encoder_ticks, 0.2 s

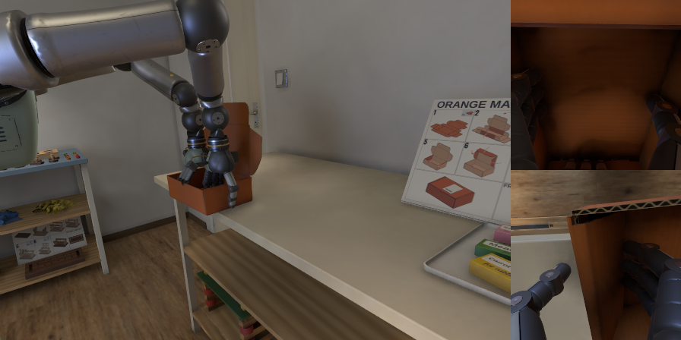R joints 101 24 -117 98 -66 7 71, 528 -123 30, 1 0 -100, -3 100 0, 58, tips 0 -39 145, 23 38 147, 0 38 147, -23 38 147. L joints 105 8 -125 90 -56 15 -8, 533 35 18, 0 0 -100, 100 -1 0, 120, tips 0 69 145, 23 -68 146, 0 -69 146, -23 -68 147. Torso joints 701. Base. Camera 127 -892 326, 54 81 -24, 82 -57 -7
3202,2326,718,3164,1293,2125,2854,58,0,-39,145,23,38,147,0,38,147,-23,38,147,3244,2135,621,3074,1408,2217,1956,120,0,69,145,23,-68,146,0,-69,146,-23,-68,147,701,0,0,2048

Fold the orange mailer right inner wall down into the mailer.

3202,2324,718,3160,1292,2127,2852,56,0,-34,145,23,33,147,0,37,146,-23,37,146,3237,2134,615,3073,1415,2205,1952,126,0,79,141,23,-67,147,0,-69,147,-23,-69,148,700,0,0,2048
